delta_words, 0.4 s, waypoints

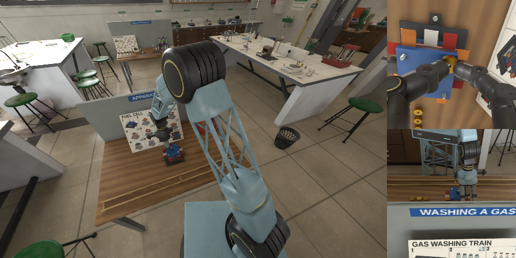R -196 746 551, -1 100 1, -43 -1 90, 4, tips 0 -15 172, 30 114 165, 0 12 175, -30 114 165. Camera 1644, 0 73 69, 100 0 0

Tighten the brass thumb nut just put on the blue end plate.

R right 1 down 5 near 1 cw 47 close 4t500504499i500489507m500488495r500488508
